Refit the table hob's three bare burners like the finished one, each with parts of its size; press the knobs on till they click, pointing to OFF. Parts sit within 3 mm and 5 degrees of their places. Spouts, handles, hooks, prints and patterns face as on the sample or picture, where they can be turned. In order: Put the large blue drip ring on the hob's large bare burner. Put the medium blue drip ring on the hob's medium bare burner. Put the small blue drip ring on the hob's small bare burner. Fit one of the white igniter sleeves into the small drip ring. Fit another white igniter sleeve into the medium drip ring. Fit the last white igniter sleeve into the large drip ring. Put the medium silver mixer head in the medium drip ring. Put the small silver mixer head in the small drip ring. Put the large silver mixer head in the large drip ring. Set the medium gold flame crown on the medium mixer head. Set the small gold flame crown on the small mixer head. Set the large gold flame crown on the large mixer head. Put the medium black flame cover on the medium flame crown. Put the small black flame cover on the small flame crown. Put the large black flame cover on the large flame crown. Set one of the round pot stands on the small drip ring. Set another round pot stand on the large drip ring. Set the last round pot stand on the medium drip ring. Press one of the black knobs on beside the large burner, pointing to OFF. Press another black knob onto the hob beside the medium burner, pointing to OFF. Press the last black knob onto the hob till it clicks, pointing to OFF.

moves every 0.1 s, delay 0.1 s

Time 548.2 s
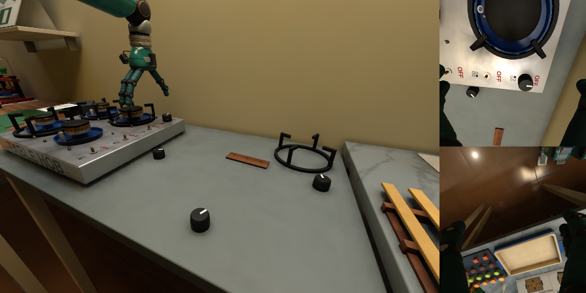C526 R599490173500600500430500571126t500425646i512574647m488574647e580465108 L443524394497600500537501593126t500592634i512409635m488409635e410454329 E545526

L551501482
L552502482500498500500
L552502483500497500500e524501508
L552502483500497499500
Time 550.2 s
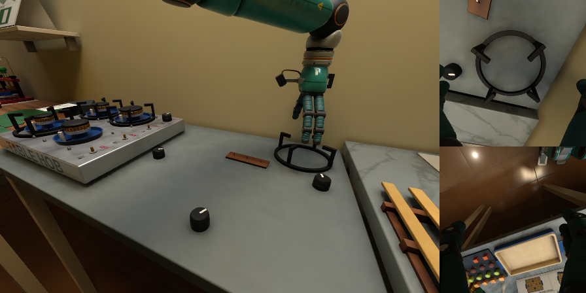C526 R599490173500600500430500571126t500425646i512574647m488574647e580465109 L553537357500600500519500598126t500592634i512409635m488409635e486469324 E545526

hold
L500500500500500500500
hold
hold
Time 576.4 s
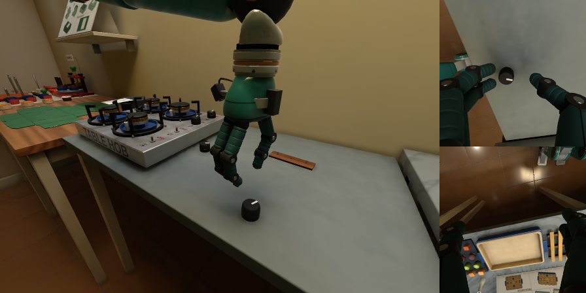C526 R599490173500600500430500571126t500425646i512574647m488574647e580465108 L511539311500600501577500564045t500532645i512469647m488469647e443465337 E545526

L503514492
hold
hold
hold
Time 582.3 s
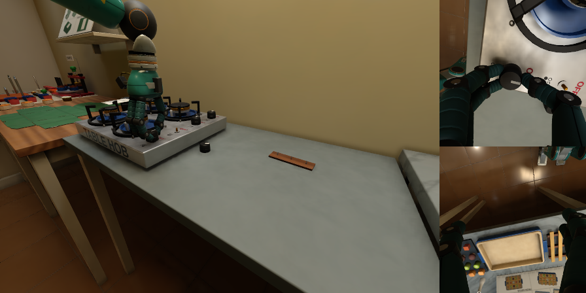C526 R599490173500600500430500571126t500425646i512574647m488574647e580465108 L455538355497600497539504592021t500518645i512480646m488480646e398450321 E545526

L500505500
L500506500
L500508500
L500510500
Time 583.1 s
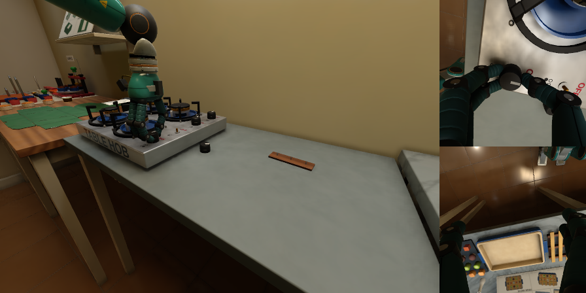C526 R599490173500600501430499571126t500425646i512574647m488574647e580465109 L455539356497600498539503592021t500518644i512480646m488480646e399450322 E545526

L500515499
hold
hold
L500510499
L500505499
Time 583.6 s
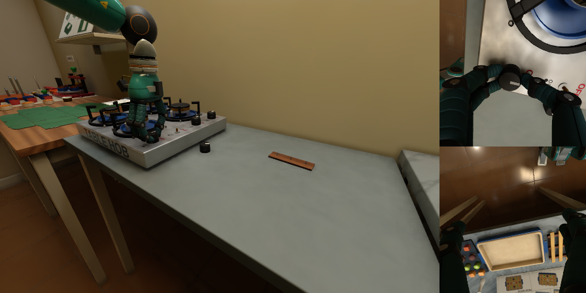C526 R599490173500600500430499571126t500425646i512574647m488574647e580465109 L455539356497600498538503592021t500517644i512479646m488480646e399450322 E545526

L500503499
L500501499
hold
hold
hold
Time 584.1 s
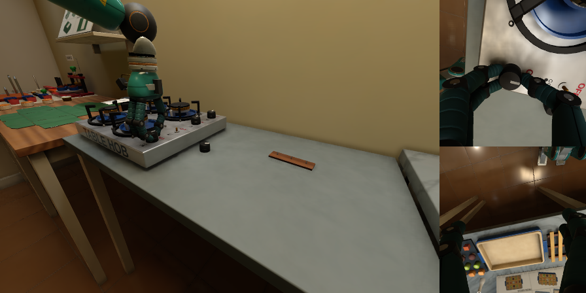C526 R599490173500600500430500571126t500425646i512574647m488574647e580465108 L455539356497600497539504592021t500518644i512480646m488480646e398450321 E545526

hold
L500501499t500486494i500512496m500512496
Lt500499500i500501500m500501500
L500500499t500501500i500499500m500499500
Lt500502500i500497500m500497500
L501496500t500503500i500496500m500496500
L501491500t500508500i500492500m500492500
L505482499t500510500i500492500m500492500
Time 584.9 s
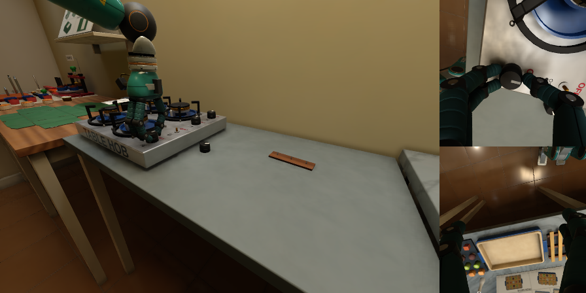C526 R599490173500600500430500571126t500425646i512574647m488574647e580465108 L455538355497600497539504592028t500522645i512477646m488477646e398450321 E545526

L511476498
L523481500501501499500
L534491503i500499500
L543504510501501499500t500501501e530514521
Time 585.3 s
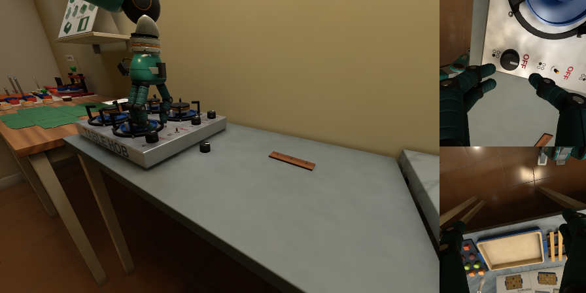C526 R599490173500600501430500571126t500425646i512574647m488574647e580465108 L460530355498600498539503592045t500531645i512469647m488469646e399449321 E545526

L547515517e539518524
L546523522501502499500
L541526523
L528528517501501499500
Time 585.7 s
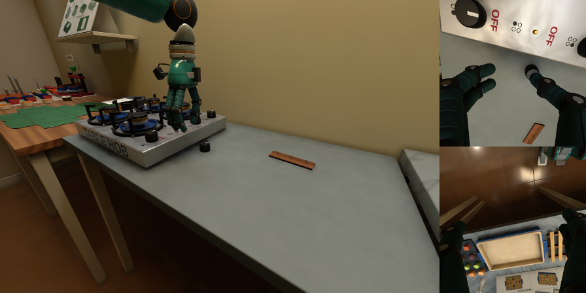C526 R599489173500600500430500571126t500425646i512574647m488574647e580465108 L479534361499600499541501591046t500532646i512469647m488469646e415456331 E545526

L516526510501501499500
L506516505
hold
L500501500
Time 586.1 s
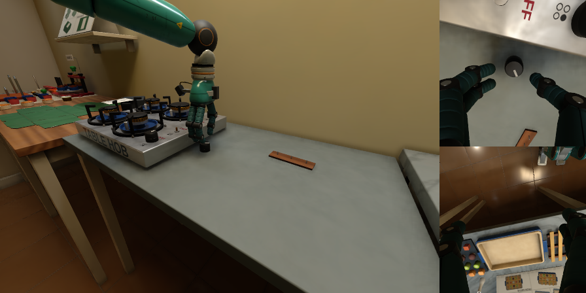C526 R599489173500600500430500571126t500425646i512574647m488574647e580465108 L488544367500600499542501591046t500532646i512469647m488469646e424464334 E545526

hold
L500502500t500497500i500504500m500504500
L499511502t500493498i500505499
L499521504t500497500i500503500m500502500
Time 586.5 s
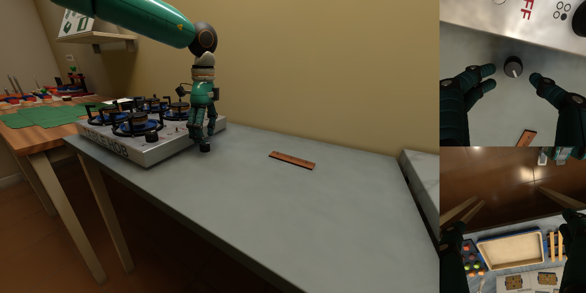C526 R599490173500600501430500571126t500425646i512574647m488574647e580465108 L488545367500600500542500591043t500531646i512471647m488470646e424464334 E545526

L499519503t500492498i500506499m500505499
L500511501t500501501i500500501m500501501
L500505500m500500501
hold
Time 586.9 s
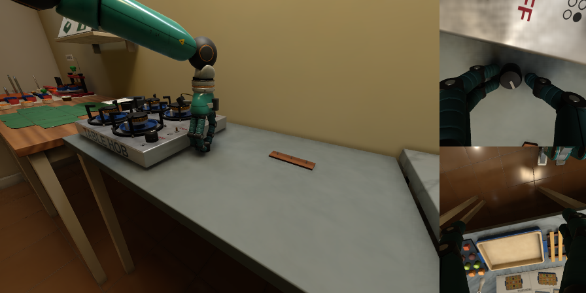C526 R599489173500600500430500571126t500425646i512574647m488574647e580465108 L488552368500600500542500591035t500526645i512474646m488473646e426467335 E545526

Lt500502500i500499500
hold
Lt500495500i500505500m500505500
Lt500488500i500513500m500513500
L500499501t500488500m500513500
Lt500497499i500503499m500504499
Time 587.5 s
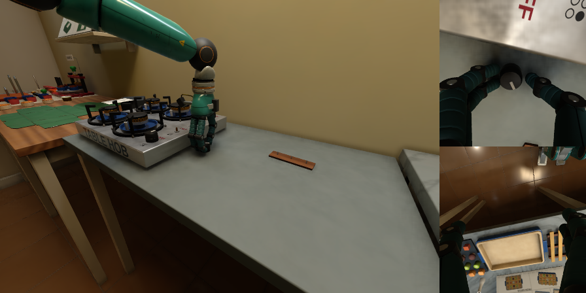C526 R599490173500600500430500571126t500425646i512574647m488574647e580465108 L488552368500600500542500591029t500524646i512477647m488477647e426467335 E545526

L500500500t500487494i500509495m500510495
Lt500475488i500518492m500518492
Lt500471485i500522491m500522490
hold
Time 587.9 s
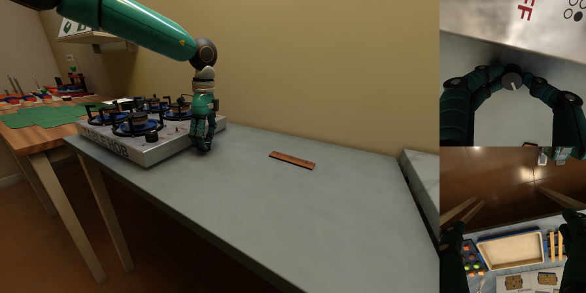C526 R599490173500600500430500571126t500425646i512574647m488574647e580465108 L488552368500600500542500591022t500520645i512481646m488481646e426467335 E545526

Lt500472486i500523491m500523490
hold
hold
hold
L499488500500495500500
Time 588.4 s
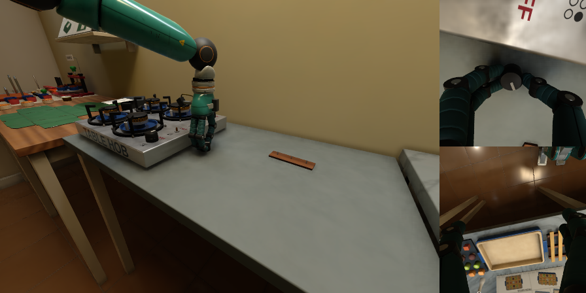C526 R599490173500600500430500571126t500425646i512574647m488574647e580465108 L488552368500600500542500591021t500519644i512481646m488481646e426467335 E545526

L496476501500489500500
L491466503500480500500
L484464504499472500500
L476466507499468500500
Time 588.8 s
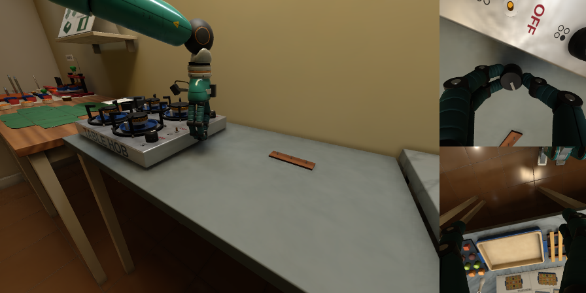C526 R599490173500600500430500571126t500425646i512574647m488574647e580465108 L485540369501600500521500598021t500519644i512481646m488481646e423463334 E545526

L469473508499467500500
L467483509499467500500
L469494509499468500500
L477506507499469500500
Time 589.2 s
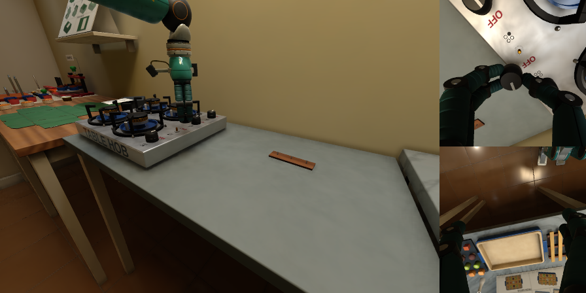C526 R599490173500600500430500571126t500425646i512574647m488574647e580465108 L472531372502600499472502596021t500519644i512481646m488481646e413456330 E545526

L485512504499473501500
L493510502499484501500
hold
hold
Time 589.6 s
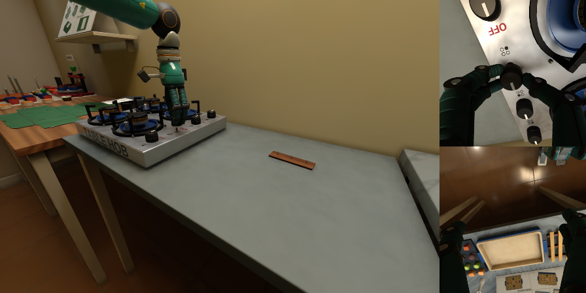C526 R599490173500600500430500571126t500425646i512574647m488574647e580465108 L466534374502600497443503582021t500519644i512481646m488481646e410456329 E545526

hold
L499502498500500500500
L499503496
L499504497
L499504499e501497500
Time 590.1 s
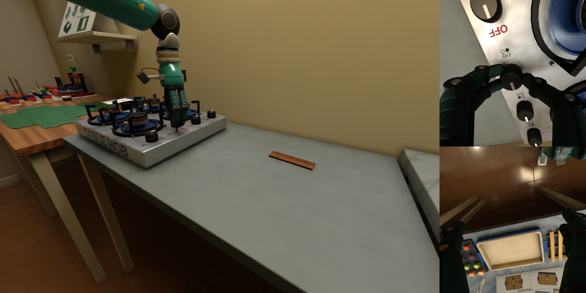C526 R599490173500600500430500571126t500425646i512574647m488574647e580465108 L466535373502600497443503582021t500519644i512481646m488481646e410456329 E545526

L500505500
L500504500
L500505499
L500504500
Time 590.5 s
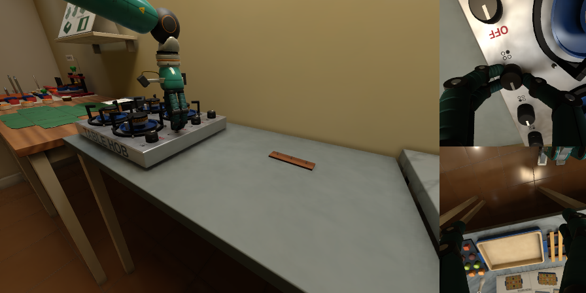C526 R599490173500600500430500571126t500425646i512574647m488574647e580465108 L466537373502600497443503582021t500519644i512481646m488481646e410456329 E545526

hold
hold
hold
L500501500
L500503500
